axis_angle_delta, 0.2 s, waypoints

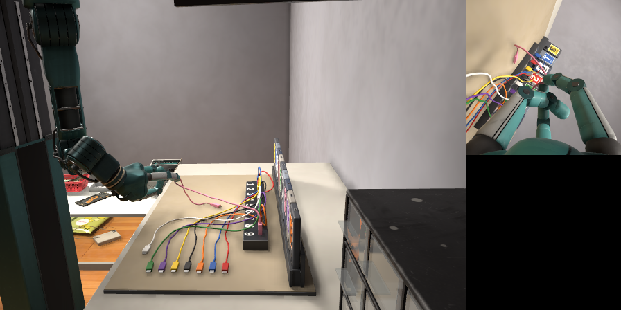R 376 -6 110, 57 80 -20, 11 16 98, 15, tips 0 29 104, 7 4 151, -9 5 152. Base. Camera 759 -858 436, -23 93 -27, 97 24 -3

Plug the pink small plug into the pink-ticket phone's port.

position: -1.1 -0.5 -2.0; rotation: -0.89 0.45 0.10 0.8; gripper: 0.1; thumb: 0.0 -0.1 -0.2; index: -0.5 -0.3 -0.3; middle: 0.0 -0.1 0.0
base: 0.0 0.0 0.0
